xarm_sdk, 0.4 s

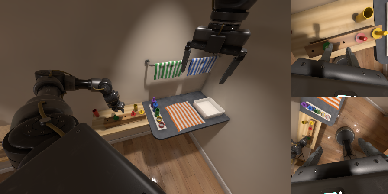R 454 56 618, 0 0 -100, 0 -100 0, 110. L 407 497 156, 23 9 -97, 37 -93 1, 41. Base. Head 35 44. Camera 118 47 780, 60 41 -69, 57 -82 0
right.set_servo_cartesian([453.7, 55.9, 618.0, -180.0, 0.0, 0.0])
right.set_gripper_position(850)
left.set_servo_cartesian([407.5, 496.6, 156.5, 179.7, -14.0, 21.9])
left.set_gripper_position(315)
base.move(0.0, 0.0, 0.0)
head.move(34.6, 43.6)

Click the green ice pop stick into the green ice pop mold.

right.set_servo_cartesian([453.7, 56.0, 617.9, -180.0, 0.0, 0.0])
left.set_servo_cartesian([375.1, 529.1, 137.1, 179.7, -13.9, 21.9])
left.set_gripper_position(291)
